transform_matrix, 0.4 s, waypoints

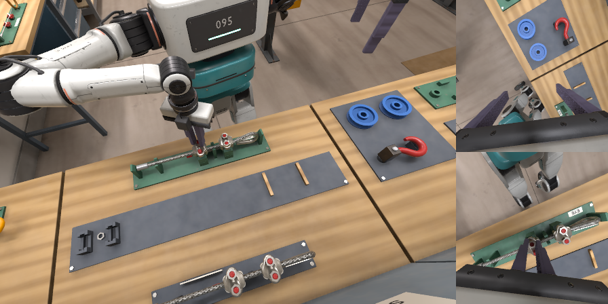R 315 -183 91, 0 0 -100, 64 77 0, 19. L 326 327 300, 0 0 -100, 88 -47 0, 128. Base. Camera 683 -216 646, -46 16 -87, 42 91 -5
right matrix: -0.766 0.643 -0.001 0.315 0.643 0.766 0.002 -0.183 0.002 0.001 -1.000 0.091; gripper: 0.019
left matrix: 0.473 0.881 -0.002 0.326 0.881 -0.473 -0.004 0.327 -0.004 0.000 -1.000 0.300; gripper: 0.128
base: 0.000 0.000 0.000

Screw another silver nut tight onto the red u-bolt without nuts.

right matrix: 0.026 1.000 0.001 0.315 1.000 -0.026 0.002 -0.183 0.002 0.001 -1.000 0.092; gripper: 0.012
left matrix: 0.473 0.881 -0.002 0.327 0.881 -0.473 -0.004 0.327 -0.004 0.000 -1.000 0.300
